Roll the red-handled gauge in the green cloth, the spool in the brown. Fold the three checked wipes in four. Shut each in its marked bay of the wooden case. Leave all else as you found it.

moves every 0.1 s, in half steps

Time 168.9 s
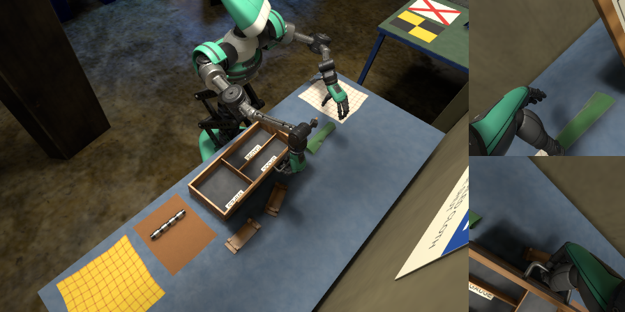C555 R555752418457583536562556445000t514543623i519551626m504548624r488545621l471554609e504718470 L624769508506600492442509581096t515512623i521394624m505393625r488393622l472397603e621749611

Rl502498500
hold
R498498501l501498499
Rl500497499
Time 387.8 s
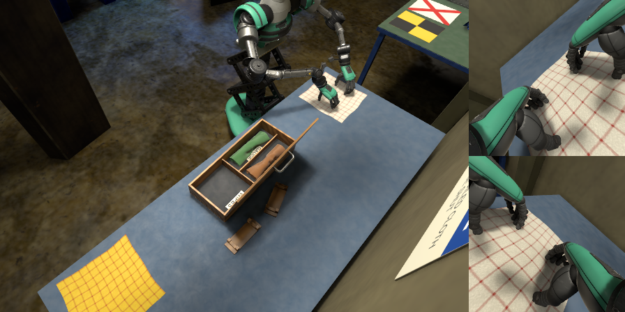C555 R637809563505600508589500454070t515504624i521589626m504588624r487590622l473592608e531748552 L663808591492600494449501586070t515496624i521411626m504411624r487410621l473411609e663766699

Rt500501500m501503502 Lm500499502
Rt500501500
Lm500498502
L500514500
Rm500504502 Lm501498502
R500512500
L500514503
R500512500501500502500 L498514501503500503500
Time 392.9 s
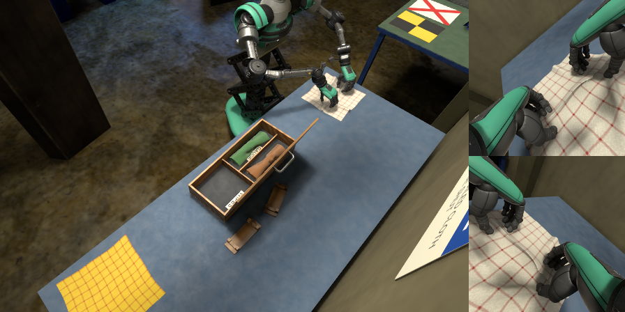C555 R637808563506599508589498454040t515519624i521574625m504575625r488575622l472576610e530748552 L664808590492599493449502586027t515479624i521438626m504437626r487438622l473436609e663766699

Rm500499500 Li500505500m500506499r500505500l500505500
Li500505500m500506499r500505500l500505500
Li500506500m500506500r500505500l500505500
Li500506500m500505500r500505500l500505500
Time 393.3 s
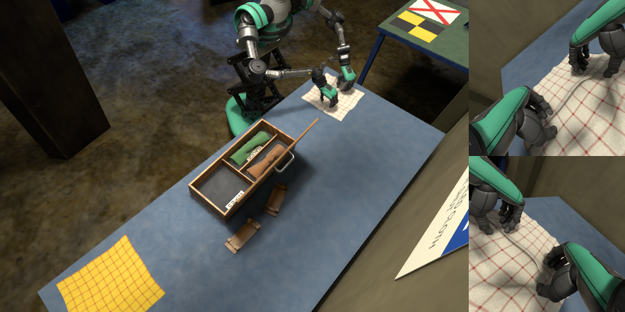C555 R637808563506599508589498454040t515519624i521574625m504574625r488575622l472576610e530748552 L664808590492599493449502586020t515479624i521444626m504443625r487444622l473442609e663766700

Li500506500m500505500r500505500l500505500
Li500506499m500506499r500505500l500505500
Li500506498m500506499r500506500l500505500
Lm500506499l500505500
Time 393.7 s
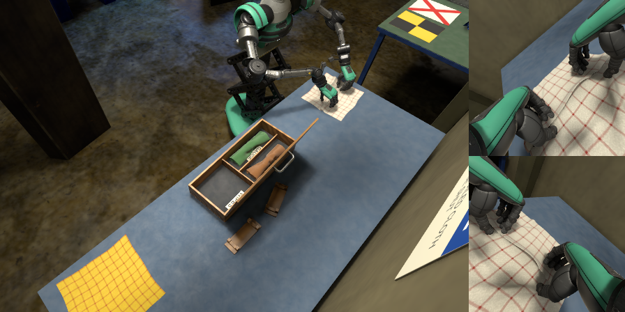C555 R637808563506599508589498454040t515519624i521574625m504574625r488575622l472576610e530748552 L664808590492599493449502586014t515479624i521451625m504449625r487450622l473448609e663766700

Lt501489499i499503499m500502499
Lt502473493i498510496m500505497
Lt500492500i500501500m500502500
Lt499497501i501498501
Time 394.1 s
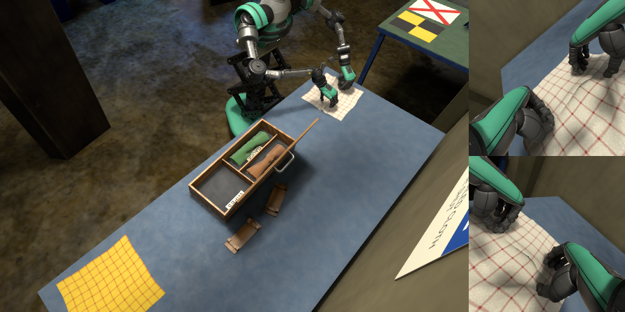C555 R637808563506599508589498454040t515519624i521574625m504574625r488575622l472576610e530748552 L664808590492599493449502586000t516464622i520456623m504453624r487453622l473451609e663766700

Lt500493499i501502499m500501500
Lt503475491i499512494m501506497
Lt505463481i497520489m501510494
hold
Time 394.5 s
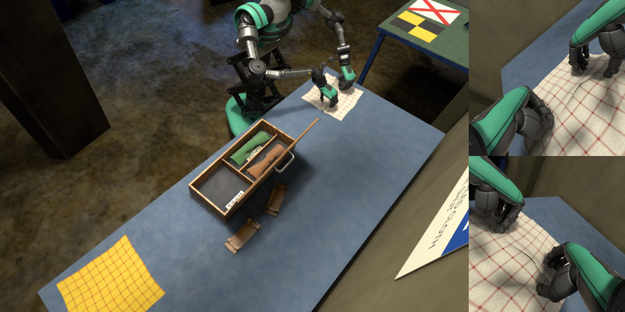C555 R637808563506599508589498454040t515519624i521574625m504574625r488575622l472576610e530748552 L664808590492599493449502586000t516462623i520455624m504453625r487453622l473451609e663766700

hold
Lm500512494
Lt504468482m500513493
Lt504468483
hold
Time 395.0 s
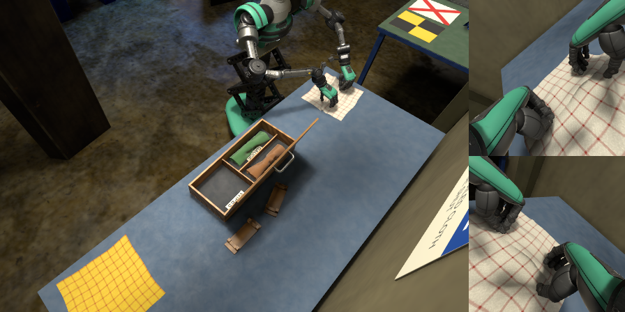C555 R637808563506599508589498454040t515519624i521574625m504574625r488575622l472576610e530748552 L664808590492599493449502586000t515458621i521453625m504453626r487453622l473451609e663766700

Lt505469483
hold
Lt505471484i497520489m501510493r500499500l500499500
Lt503485493i499507496m500501497r500493501l498493501
Lt501504500i500490500m500485501r499483502l498487501
Lt500515503i501483501m499486500r500483500l500482500
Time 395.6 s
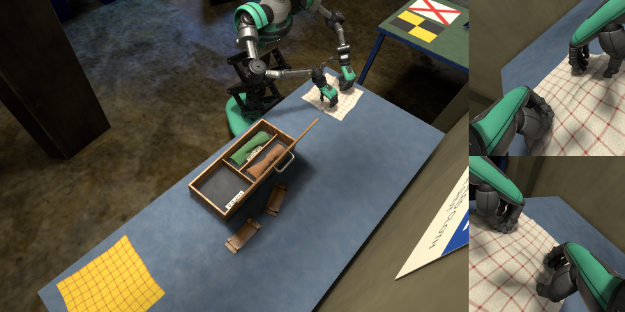C555 R637808563506599508589498454040t515519624i521574625m504574625r488575622l472576610e530748552 L664808590492599493449502586000t515458621i522448625m504447625r487442623l471442610e663766700

Lt500518504i499487500m500482501
Lt500513503i499487501m500487500r501493498l501493499
Li499495500m500490500l500497499
Lt500501500m500494500r500499500
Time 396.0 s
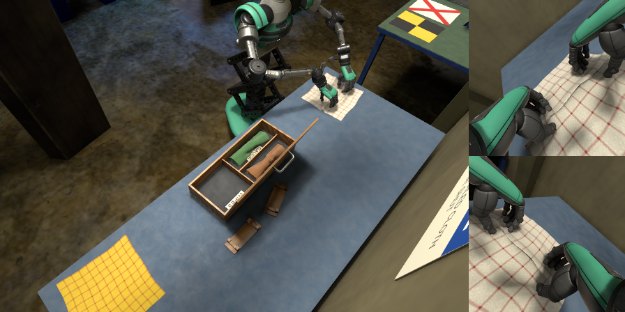C555 R637808563506599508589498454040t515519624i521574625m504574625r488575622l472576610e530748552 L664808590492599493449502586025t515473625i521433626m504431625r488433621l472432609e663766700

Lm500499500l500499500
Lm500503500
hold
L499502498
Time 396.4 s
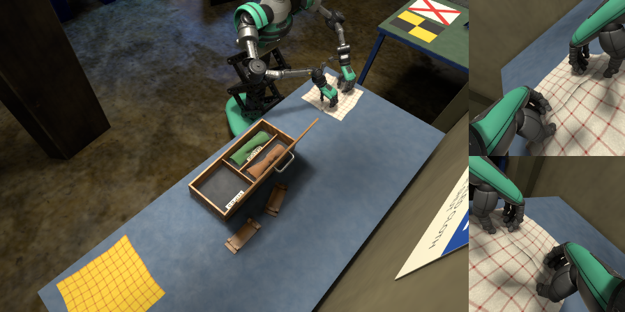C555 R637808563506599508589498454040t515519624i521574625m504574625r488575622l472576610e530748552 L664808590492599493449502586025t515473625i521433625m504433625r487433622l472431609e663766700

L499504498
L498506501
hold
hold
Lt501500500
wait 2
Lt501496500i500505500m500504500r500505500l500505500
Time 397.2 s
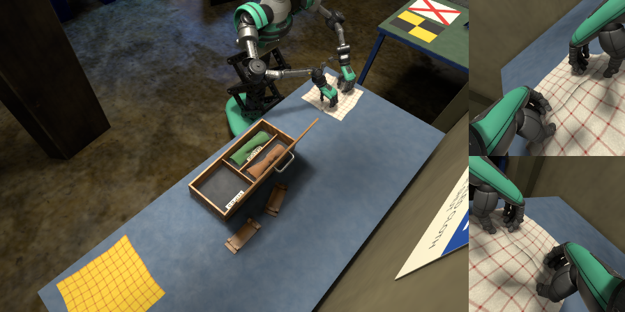C555 R637808563506599508589498454040t515519624i521574625m504574625r488575622l472576610e530748552 L664808590492599493449502586024t515473624i521433625m504433625r487433622l472431609e663766700

L500504500t500495500
Li500505500m500505500r500505500l500505500
Lt500494500i500505500m500505500r500506500l500506500
Lt501499500i500505500m500505500r500505500
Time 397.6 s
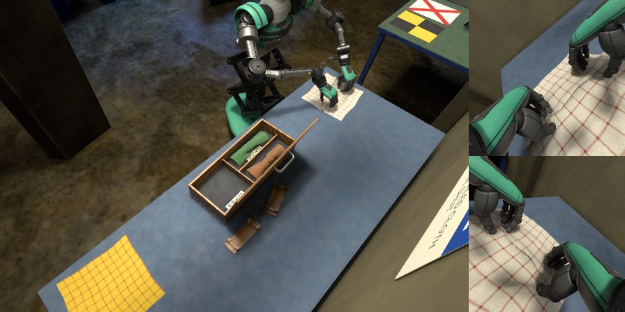C555 R637808563506599508589498454040t515519624i521574625m504574625r488575622l472576610e530748552 L664808590492599493449502586017t514471625i521440626m504439625r487440622l472438609e663766700

Li500506500m500505500r500506500l500506500
Li500506500m500505500r500506500l500506500
Li500506500m500505500r500506500l500506500
Li500506500m500505500r500506500l500506500
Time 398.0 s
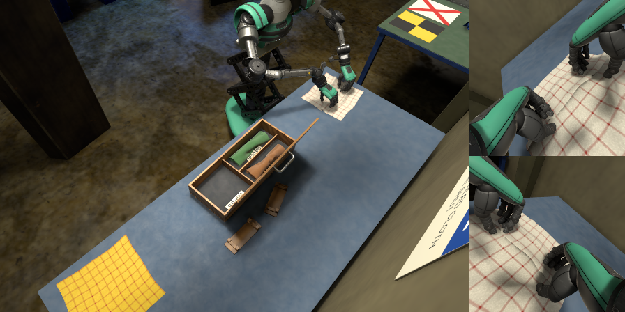C555 R637808563506599508589498454040t515519624i521574625m504574625r488575622l472576610e530748552 L664808590492599493449502586012t515473625i521447626m504444626r487448622l472446609e663766699

Li500506499m500506500r500506500l500506500
L498504501t500496499m500501499
Lt501483496i499507497m500504498
Lt503469489i498513494m501508496
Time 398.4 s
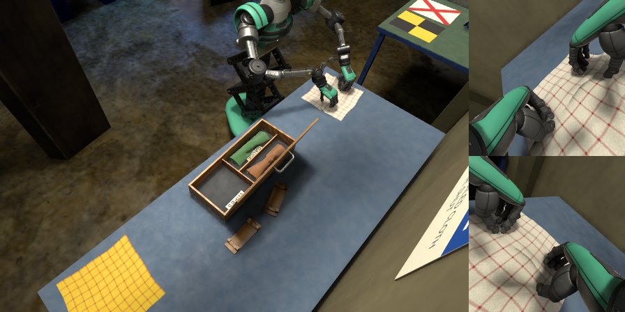C555 R637808563506599508589498454040t515519624i521574625m504574625r488575622l472576610e530748552 L664808590493599493449503586000t515465624i521453625m504446625r487453622l472451609e663766699

L498504501t505461480i498519489m501512494
Li499521489
L501506502t506465481m500509496
Lt505472484
